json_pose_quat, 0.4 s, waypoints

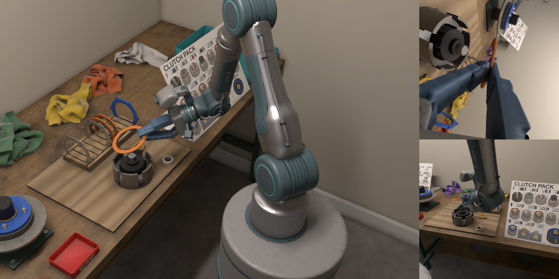R 497 100 181, 42 85 -33, 13 30 94, 3. Base. Camera -407 745 1108, 52 -55 -65, -69 -72 5
{"arm": {"position": [0.497, 0.100, 0.181], "rotation": [0.135, 0.180, 0.795, 0.563], "gripper": 0.003}, "base": [0.000, 0.000, 0.000]}

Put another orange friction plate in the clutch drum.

{"arm": {"position": [0.491, 0.100, 0.130], "rotation": [0.136, 0.189, 0.782, 0.578], "gripper": 0.000}}
